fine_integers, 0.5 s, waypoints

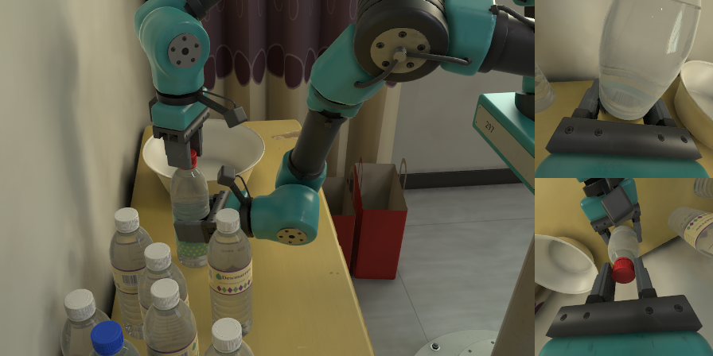R 750 -34 229, 0 0 -100, 43 90 0, 31. L 754 -35 95, 94 -30 -17, -30 -95 0, 60. Camera 713 745 699, -10 -82 -56, -99 12 0
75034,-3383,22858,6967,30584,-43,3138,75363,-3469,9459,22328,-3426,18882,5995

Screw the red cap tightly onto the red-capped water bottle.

75041,-3330,22784,21128,23188,62,0,75344,-3496,9520,22424,-3430,18800,5600
